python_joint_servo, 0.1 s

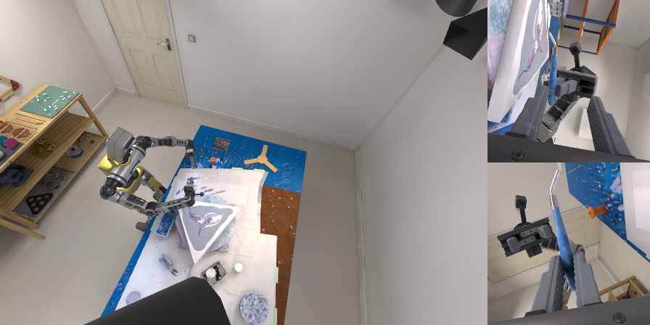R joints 59 -1 -24 59 -85 96 26, 494 76 1024, -35 89 -30, 7 -29 -95, 13. L joints 16 43 2 117 -80 55 51, 468 180 1054, 53 -84 -10, 2 -11 99, 44. Torso joints 367. Base. Camera 986 -613 2489, -9 55 -83, 96 27 7
right.servo_j([1.035, -0.024, -0.412, 1.025, -1.482, 1.672, 0.453])
right.gripper.move(0.013)
left.servo_j([0.275, 0.743, 0.043, 2.048, -1.397, 0.956, 0.888])
left.gripper.move(0.044)
torso.move(0.367)
base.move(0.000, 0.000, 0.000)

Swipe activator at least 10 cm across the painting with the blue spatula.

right.servo_j([0.982, -0.060, -0.387, 1.040, -1.441, 1.630, 0.460])
right.gripper.move(0.010)
left.servo_j([0.258, 0.700, -0.015, 2.028, -1.433, 0.905, 0.943])
left.gripper.move(0.042)
